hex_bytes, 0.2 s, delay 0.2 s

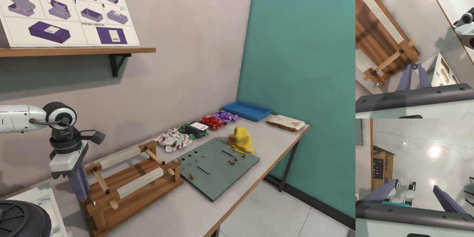R 356 194 27, 0 100 0, 66 0 -75, 128. L -293 418 374, 0 100 0, 20 0 -98, 21. Base. Head 49 24. Camera 611, 0 41 91, 100 0 0

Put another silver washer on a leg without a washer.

800800800800800800000800800800800800800FF1809800800800800
